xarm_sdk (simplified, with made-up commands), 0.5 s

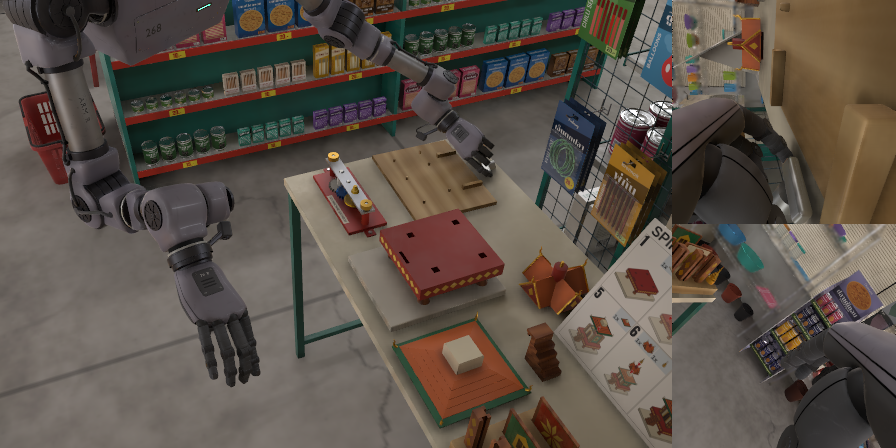R 516 -362 267, 18 -28 -94, 96 -16 23, 96, tips 15 -12 123, 26 105 124, 5 106 125, -16 106 122, -40 102 103. L 474 614 16, 57 50 -65, -72 68 -12, 39, tips 14 -8 125, 24 -81 126, 5 -43 74, -11 -40 66, -27 -38 60. Base. Camera 1000 -742 1065, -44 59 -67, 79 61 1
right.set_servo_cartesian([516.4, -362.1, 267.3, 166.3, 13.8, 77.5])
right.set_gripper_position(850)
right.move_thumb(15.0, -12.1, 123.1)
right.move_index(25.9, 105.4, 124.4)
right.move_middle(5.0, 106.3, 125.3)
right.move_ring(-16.1, 106.2, 121.7)
right.move_little(-39.7, 102.0, 103.2)
left.set_servo_cartesian([473.7, 614.3, 16.3, -170.0, 48.5, -125.7])
left.set_gripper_position(346)
left.move_thumb(13.9, -8.3, 124.7)
left.move_index(23.6, -81.2, 125.7)
left.move_middle(5.0, -43.4, 74.4)
left.move_ring(-11.3, -40.1, 66.3)
left.move_little(-27.1, -37.8, 59.8)
base.move(0.0, 0.0, 0.0)

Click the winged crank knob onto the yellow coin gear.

right.set_servo_cartesian([516.4, -362.5, 267.2, 166.3, 13.8, 77.5])
left.set_servo_cartesian([473.9, 613.9, 16.2, -169.8, 48.4, -125.6])
left.set_gripper_position(174)
left.move_thumb(15.0, -14.3, 124.6)
left.move_index(22.1, -69.6, 124.9)
left.move_middle(5.0, -42.7, 74.2)
left.move_ring(-11.3, -40.1, 66.8)
left.move_little(-27.1, -37.8, 60.0)
base.move(-0.3, -0.1, 0.0)
